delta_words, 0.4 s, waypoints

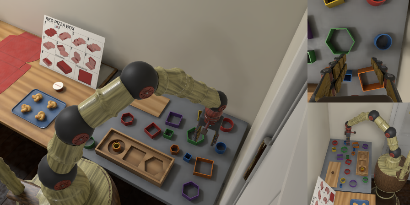R 242 1159 719, -2 100 0, 89 2 -45, 62. Base. Camera 1253, 0 78 63, 100 0 0

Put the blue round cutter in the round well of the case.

R right 84 down 12 away 1 cw 1 tipright 1 B500500500
